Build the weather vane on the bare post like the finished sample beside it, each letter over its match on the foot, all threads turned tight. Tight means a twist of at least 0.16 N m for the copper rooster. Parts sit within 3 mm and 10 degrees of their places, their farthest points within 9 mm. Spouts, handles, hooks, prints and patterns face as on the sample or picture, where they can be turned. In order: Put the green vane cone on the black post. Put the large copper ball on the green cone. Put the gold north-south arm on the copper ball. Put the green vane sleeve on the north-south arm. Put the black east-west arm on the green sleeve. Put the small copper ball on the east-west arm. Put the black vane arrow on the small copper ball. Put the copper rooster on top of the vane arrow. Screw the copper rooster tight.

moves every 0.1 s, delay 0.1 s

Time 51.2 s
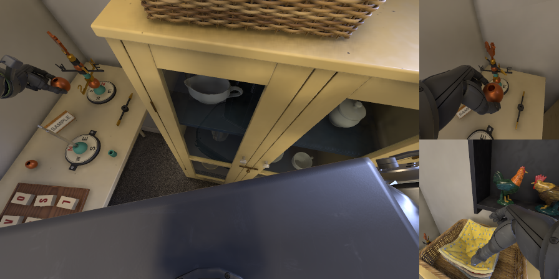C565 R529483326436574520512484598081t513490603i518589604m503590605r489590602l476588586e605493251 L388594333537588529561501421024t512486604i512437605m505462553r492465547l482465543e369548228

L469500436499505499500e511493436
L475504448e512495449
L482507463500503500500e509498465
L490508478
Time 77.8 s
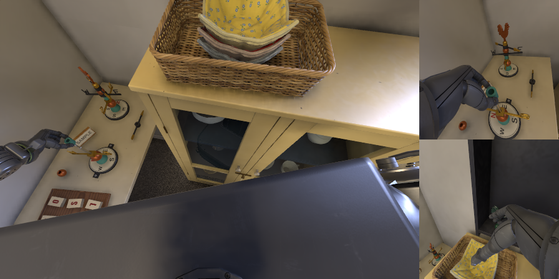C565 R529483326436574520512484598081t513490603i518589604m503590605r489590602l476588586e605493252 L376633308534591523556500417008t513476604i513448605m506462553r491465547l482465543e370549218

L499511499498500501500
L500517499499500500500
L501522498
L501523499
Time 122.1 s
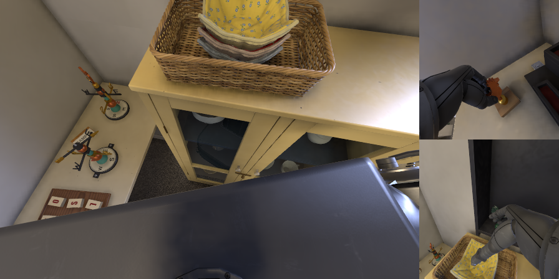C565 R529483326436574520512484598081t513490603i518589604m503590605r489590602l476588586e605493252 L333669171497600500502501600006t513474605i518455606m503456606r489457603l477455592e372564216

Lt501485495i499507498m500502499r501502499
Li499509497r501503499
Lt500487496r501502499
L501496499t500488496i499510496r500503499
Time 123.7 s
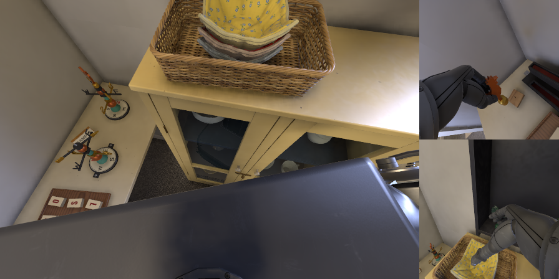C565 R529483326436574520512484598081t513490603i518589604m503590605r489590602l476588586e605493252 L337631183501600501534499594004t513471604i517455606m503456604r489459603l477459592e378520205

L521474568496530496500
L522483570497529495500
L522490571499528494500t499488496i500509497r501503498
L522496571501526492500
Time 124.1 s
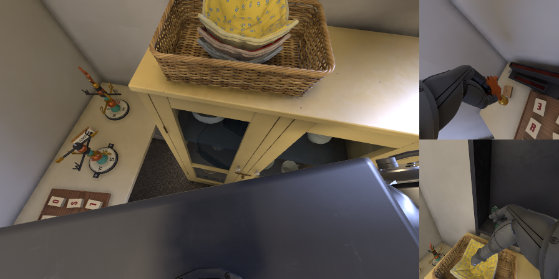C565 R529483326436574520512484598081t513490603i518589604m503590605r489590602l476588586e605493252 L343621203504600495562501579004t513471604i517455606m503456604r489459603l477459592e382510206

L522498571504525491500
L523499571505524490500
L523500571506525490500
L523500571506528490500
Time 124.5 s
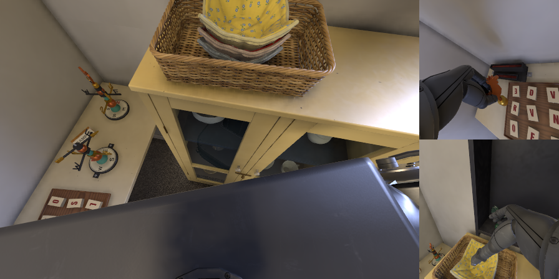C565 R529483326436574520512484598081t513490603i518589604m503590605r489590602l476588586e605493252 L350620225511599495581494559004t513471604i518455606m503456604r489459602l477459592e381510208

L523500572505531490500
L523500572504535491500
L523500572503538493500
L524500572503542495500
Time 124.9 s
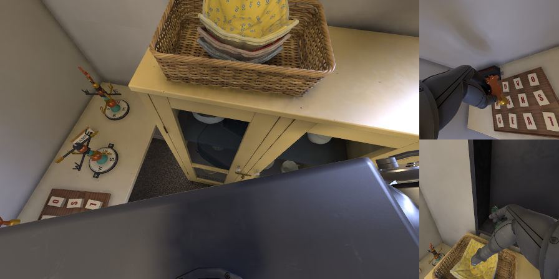C565 R529483326436574520512484598081t513490603i518589604m503590605r489590602l476588586e605493252 L357620248520598495594483530004t513471604i518455606m503456604r489459602l477459592e378514210

L524500572504544498500
L525500572506544501500
L525499572509543504500
L526499571512541507500
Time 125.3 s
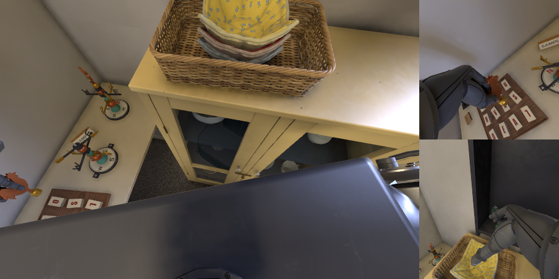C565 R529483326436574520512484598081t513490603i518589604m503590605r489590602l476588586e605493252 L364620270519597489597479485004t513471604i518455606m503456604r489459602l477459592e374523214

L526499570514539509500
L526500568514535510500
L524501565513530509500
L519504552509523506500
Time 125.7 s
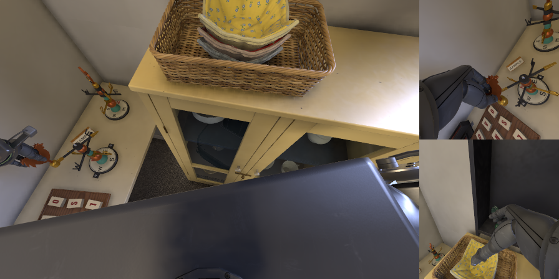C565 R529483326436574520512484598081t513490603i518589604m503590605r489590602l476588586e605493252 L371620292507600495582491444004t513471604i518455606m503456604r489459602l477459592e370536217

L514508538506516503500
L509509522
L505507511501504500500
hold
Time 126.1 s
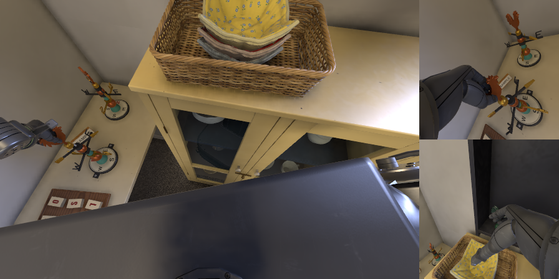C565 R529483326436574520512484598081t513490603i518589604m503590605r489590602l476588586e605493251 L376622307502600502569500427004t513471604i518455606m503456604r489459602l477459592e370550221

hold
L501500500
hold
hold
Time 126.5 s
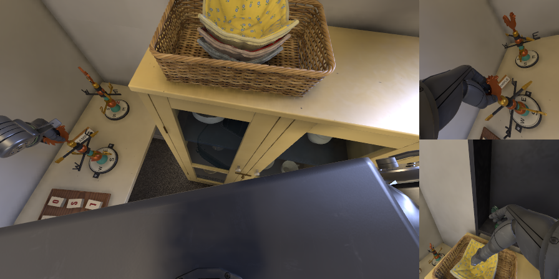C565 R529483326436574520512484598081t513490603i518589604m503590605r489590602l476588586e605493252 L376623308502600502568500426004t513471604i518455606m503456604r489459602l477459592e370553222

hold
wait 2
L501498498t498488496r501502499
hold
hold
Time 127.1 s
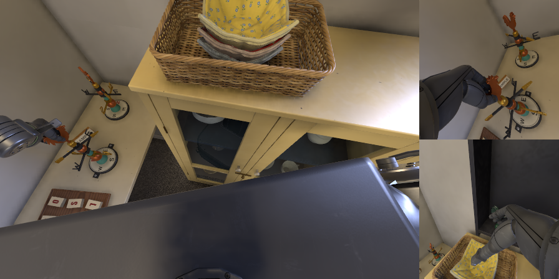C565 R529483326436574520512484598081t513490603i518589604m503590605r489590602l476588586e605493252 L376623308502600502568500427004t513471604i518455606m503456604r489459602l477459592e370553222

hold
L499501498504504501500
L499503498506506502500
L499505498506506502500
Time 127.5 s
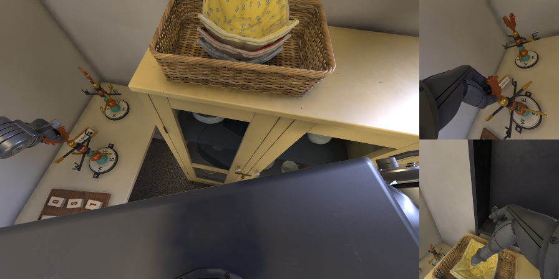C565 R529483326436574520512484598081t513490603i518589604m503590605r489590602l476588586e605493251 L376623308502600504567502425004t513472604i518455606m503456604r490458602l477459592e370552221

L500505498
L500505499
L501505499501502500500
L501504499500508500500
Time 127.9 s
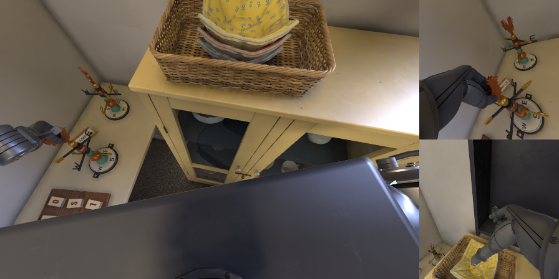C565 R529483326436574520512484598081t513490603i518589604m503590605r489590602l476588586e605493252 L376625308501600508563506423004t513471604i518455606m503456604r490458603l477459592e370550221

L501502499500515500500
L500502499500520500500t499488496i499510496r500501499
L500502499500522500500
L500502499500516500500
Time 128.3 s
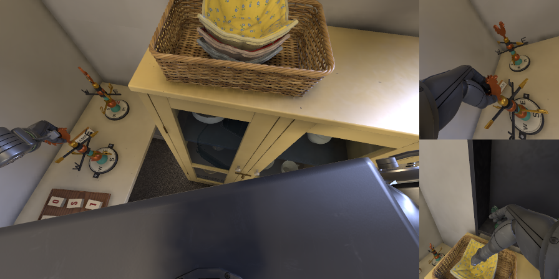C565 R529483326436574520512484598081t513490603i518589604m503590605r489590602l476588586e605493252 L376626308502600508551506414003t513471604i518455606m503456604r490459602l477459592e369548220

L500501499500510500500
hold
hold
hold
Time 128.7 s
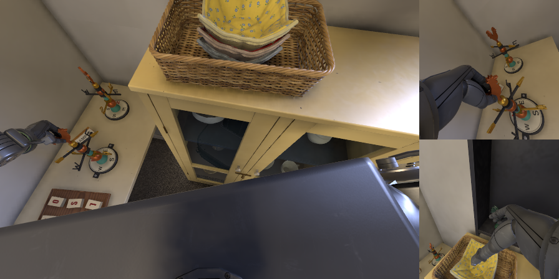C565 R529483326436574520512484598081t513490603i518589604m503590605r489590602l476588586e605493252 L376626308502600508541506409003t513471604i518455606m503456604r490458602l477459592e369546220

hold
L500502499t499494498i500505498m500501500r500501500
Lt501500500i500501500m500501500r500501500
Lt500501500i500499500m500499500r500499500l500499500
Lt500502500i500498500m500498500r500497500l500498500
Lt499502500i500497500m500497500r500498499l500497500
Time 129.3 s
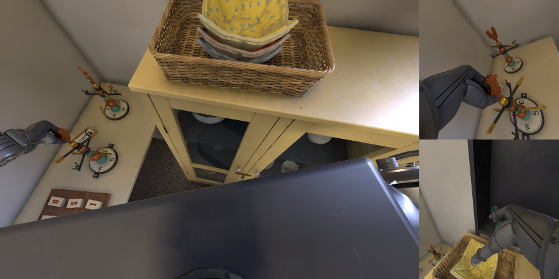C565 R529483326436574520512484598081t513490603i518589604m503590605r489590602l476588586e605493252 L376626308502600508541506409006t514473605i518453606m503455605r489458602l477459592e369546220

Lt500502500i500495501m500496500r500496500l500496500
Lt499507500i500489499m500490500r500490500l499488500
Lt500512500i500486499m500485501r500486501l500481500
Lt500516500i500485499m500483501r500483501l500477500
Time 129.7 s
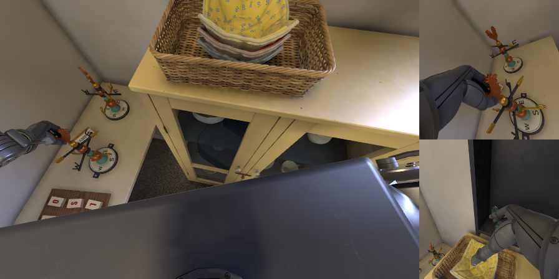C565 R529483326436574520512484598081t513490603i518589604m503590605r489590602l476588586e605493252 L376626308503600508541506409018t513478605i518446606m503448604r489451602l476450592e370546220

Lt500518500i500483500m500482501r500482501l499479500
L499497500502498500500t500517500i500482500m500482500r500479500l500481498
L497493504506495499500t500517499i500482499m500485500r500483500l501484496
L492489508510493500500t500514499i500486499m500482500r500483500l501487494
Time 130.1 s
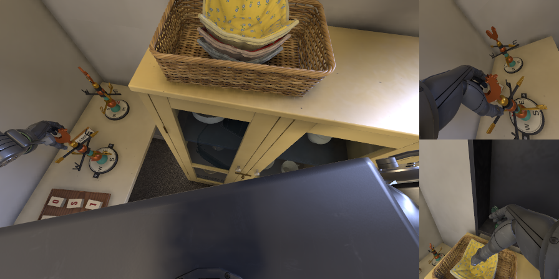C565 R529483326436574520512484598081t513490603i518589604m503590605r489590602l476588586e605493252 L375626308503600509542507409061t513498605i518424606m503426606r489427603l476423591e370546220

L487488510516493503500t500510498r500488499
L482489511517495505500t500505499i500496499
L480493510513497505500i500497499r500495499
L480497512i500498499
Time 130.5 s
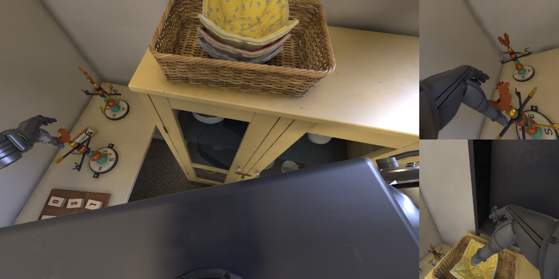C565 R529483326436574520512484598081t513490603i518589604m503590605r489590602l476588586e605493252 L371623312499597524547522415081t513510603i518414605m503411606r489413602l477415587e370545219

L483499516
L488499520
L497499523
L506500522t500497501
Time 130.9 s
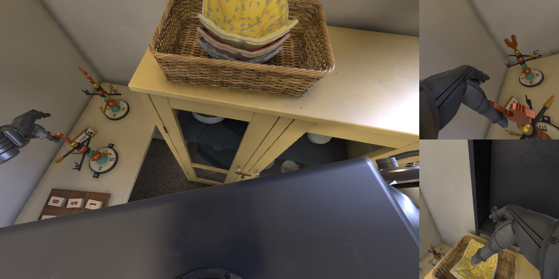C565 R529483326436574520512484598081t513490603i518589604m503590605r489590602l476588586e605493252 L366622318497596527547526416081t512513602i518414605m503411606r489410602l477415587e369549220

L515500518
L521500512t501497501
L525499503t502498501
L525499495t503499501
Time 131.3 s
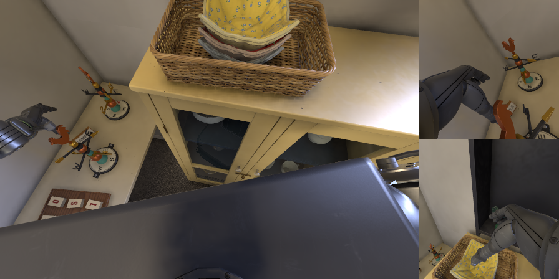C565 R529483326436575520512484598081t513490603i518589604m503590605r489590602l476588586e605493252 L370623323497596527547526416081t510510603i518415605m503411606r489410602l477415587e370556223

L521499485
L514499479t504502500
L506500475t504503499
L497500476t502504499
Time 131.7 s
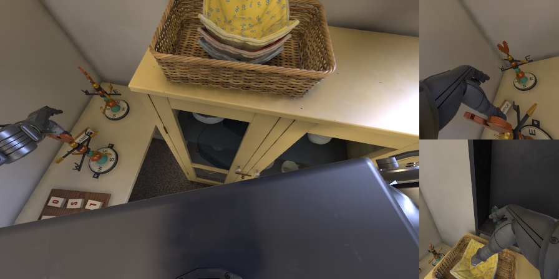C565 R529483326436574520512484598081t513490603i518589604m503590605r489590602l476588586e605493251 L375623319497596528547526416081t513507604i518415605m503411606r489410602l477414587e370555221

L488500479t501504499
L481500485t499504499
L476499494t497504499
L476499503t496503499
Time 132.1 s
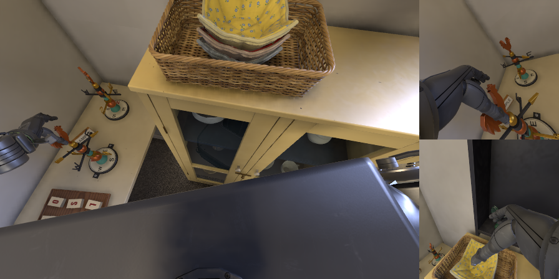C565 R529483326436574520512484598081t513490603i518589604m503590605r489590602l476588586e605493251 L372623313497596528548526416081t517511603i518414605m503411606r489410602l477414587e369547220

L479499512t495502499
L486500518t495499500
L495500522t496497501
L504500523t498496501
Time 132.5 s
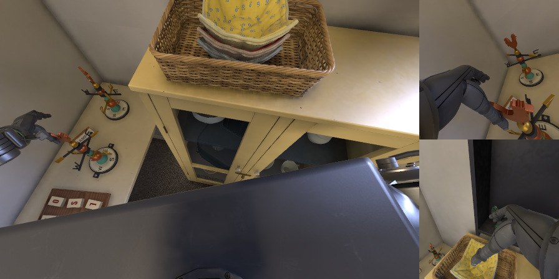C565 R529483326436574520512484598081t513490603i518589604m503590605r489590602l476588586e605493252 L366623317497596527548526416081t512515602i518414605m503411606r489410602l477414587e369549220

L513500520t500496502
L520500514
L525499505t503497501
L525499496
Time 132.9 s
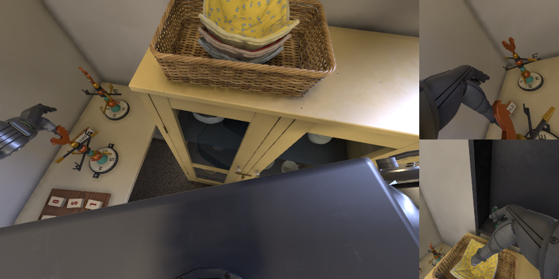C565 R529483326436574520512484598081t513490603i518589604m503590605r489590602l476588586e605493252 L369623323497596527547526416081t509511603i518414605m503411606r489410602l477414587e370557222

L522499486t505499501
L516499480t506501500
L508499476t505503499
L499500475t504505498
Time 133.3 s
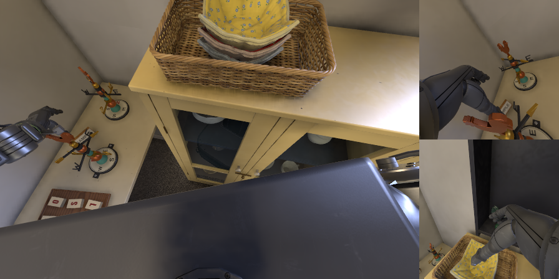C565 R529483326436574520512484598081t513490603i518589604m503590605r489590602l476588586e605493251 L375623319497596528547526416081t513505605i518414605m503411606r489410602l477414587e370556221

L489500478t501506498
L482500484
L477500493t498504499
L476500502t497503499
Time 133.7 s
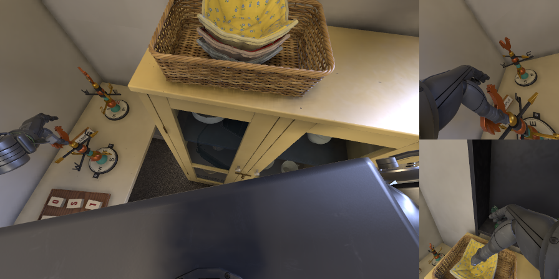C565 R529483326436574520512484598081t513490603i518589604m503590605r489590602l476588586e605493252 L372623313497596528548526416081t517511603i518414605m503411606r489410602l477414587e369548220

L479500511
L485500517t497500500
L494499522t497499500
L503499523t498497500
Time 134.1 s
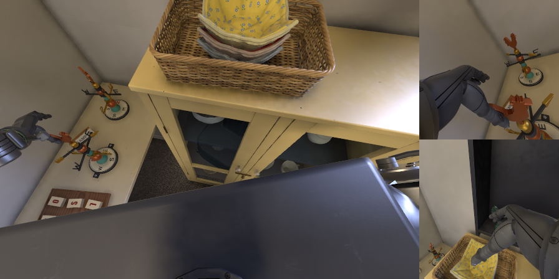C565 R529483326436574520512484598081t513490603i518589604m503590605r489590602l476588586e605493252 L366623317497596527548526416081t514514602i518413605m503411606r489410602l477414587e369549220

L512499520t499496501
L519499515t498495501
L524500506t499494502
L525500498t505494502
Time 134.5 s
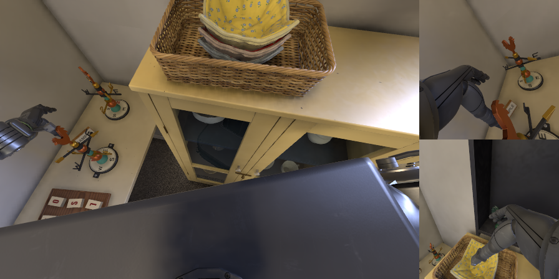C565 R529483326436574520512484598081t513490603i518589604m503590605r489590602l476588586e605493252 L369624323497596527547525416081t508511602i518413605m503411606r489410602l477414587e370557222

L523500488
L518499481t508499501
L510499476t505501500
L501499475t504502499
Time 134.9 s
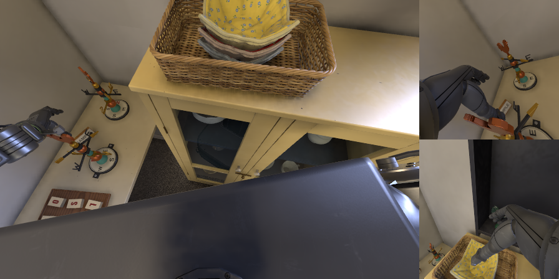C565 R529483326436574520512484598081t513490603i518589604m503590605r489590602l476588586e605493251 L375624320497596528547526416080t513504604i518413605m503411606r489410602l477414587e370557221

L491500477t502503499
L484500482
L481500490t500502499
L481499497t498500499
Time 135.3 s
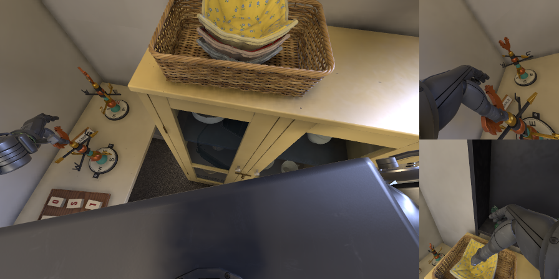C565 R529483326436574520512484598081t513490603i518589604m503590605r489590602l476588586e605493252 L372624314497596528548526416081t518506604i518413605m503411606r489410602l477414587e369548220

L484499503t497500500
L485499506
L486499507
L487500507
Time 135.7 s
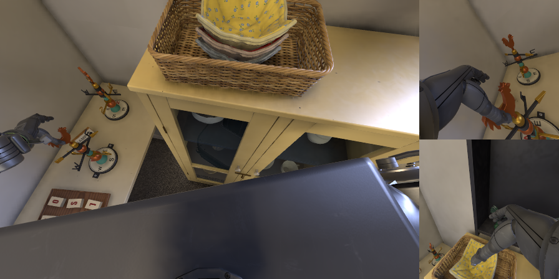C565 R529483326436574520512484598081t513490603i518589604m503590605r489590602l476588586e604493252 L368624314497596527548526416081t522511602i518412605m503411606r489410602l477414587e368547220

L488500506t492494501
Lt489493501
Lt490493501
Lt486493501
Lt488493502
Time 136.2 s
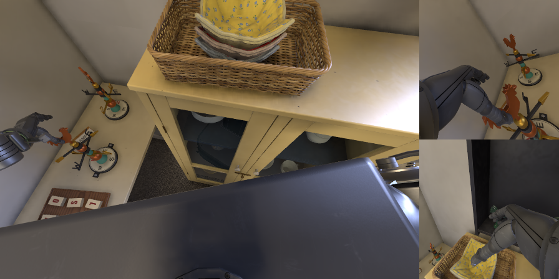C565 R529483326436574520512484598081t513490603i518589604m503590605r489590602l476588586e603493253 L366623316496596528548527416081t522513601i518412605m503411606r489410602l477414587e368549221

Lt484492502
Lt485491502
L496501500t483489502
L504501493
L509492489t484489501
L512475487t484490501
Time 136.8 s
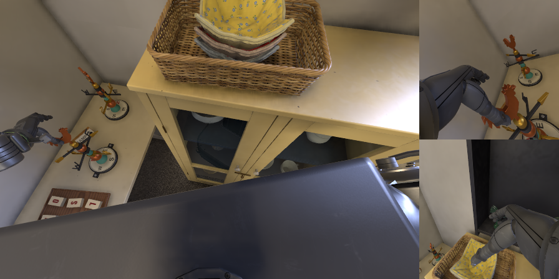C565 R529483326436574520512484598081t513490603i518589604m503590605r489590602l476588586e603493253 L367623315496596529548527417081t517512602i518412605m503411606r489410602l477414587e368548221

L514456490t488493500
L517442496
L526442504t496498499e508455503
L538452514t507504501
